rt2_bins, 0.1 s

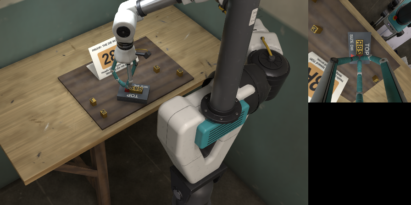R 548 -122 865, 0 0 -100, -27 96 0, 4, tips 0 -9 200, 7 4 200, -8 4 200. Base. Camera -389 467 2010, 52 -41 -75, -59 -81 3

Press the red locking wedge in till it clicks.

0 128 128 126 128 128 128 248 128 128 128 128 128 128 128 128 128 128 128 128
